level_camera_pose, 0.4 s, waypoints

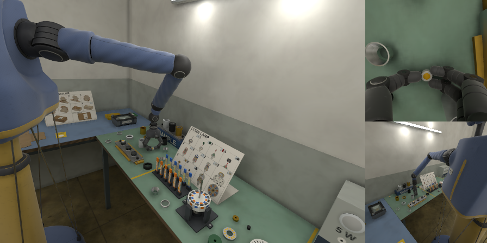R -160 722 1240, 1 100 0, -93 1 -36, 15, tips 0 -21 159, 15 17 160, -15 16 160. Base. Camera 730, 4 36 93, 100 -10 0
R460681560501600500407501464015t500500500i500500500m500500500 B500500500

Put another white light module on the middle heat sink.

R449663558500600500404500473000t500503499i500497499m500498499
